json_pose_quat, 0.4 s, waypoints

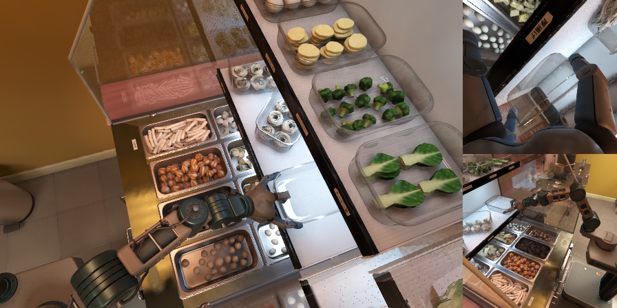R 852 115 61, 87 -1 -49, 49 0 87, 98, tips 0 -126 136, 83 0 161, 0 -9 141, -85 0 160. Camera 561 -25 879, 20 38 -91, 94 -33 7
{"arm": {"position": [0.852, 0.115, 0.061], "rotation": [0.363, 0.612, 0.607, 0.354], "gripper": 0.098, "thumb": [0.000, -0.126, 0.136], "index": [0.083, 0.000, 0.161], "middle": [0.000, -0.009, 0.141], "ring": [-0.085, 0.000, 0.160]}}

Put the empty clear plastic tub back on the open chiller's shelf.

{"arm": {"position": [0.865, 0.116, 0.042], "rotation": [0.363, 0.610, 0.605, 0.360], "gripper": 0.083, "thumb": [0.000, -0.126, 0.135], "index": [0.068, 0.000, 0.164], "middle": [0.000, -0.017, 0.133], "ring": [-0.068, 0.000, 0.164]}}
